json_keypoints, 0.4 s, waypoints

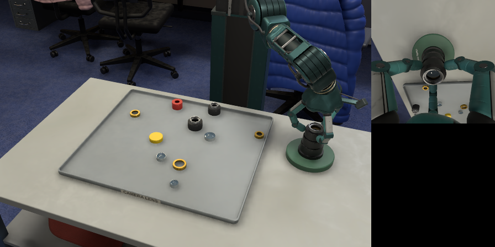R 465 337 85, 0 0 -100, 83 -55 0, 48, tips 0 -32 138, 28 16 137, -28 16 138. Base. Camera 1368 308 755, -75 -28 -60, -34 94 -1
{"arm": {"points": [464.6, 336.8, 204.8, 436.1, 355.6, 84.8, 493.0, 317.8, 84.8], "thumb": [0.0, -32.3, 138.0], "index": [28.3, 16.3, 137.4], "middle": [-28.0, 16.2, 137.5]}, "base": [0.0, 0.0, 0.000]}

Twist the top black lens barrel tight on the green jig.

{"arm": {"points": [463.8, 337.2, 205.0, 456.5, 361.5, 84.9, 470.8, 312.6, 85.0], "thumb": [0.0, -28.1, 139.2], "index": [18.9, 11.3, 132.6], "middle": [-18.8, 10.9, 133.0]}}
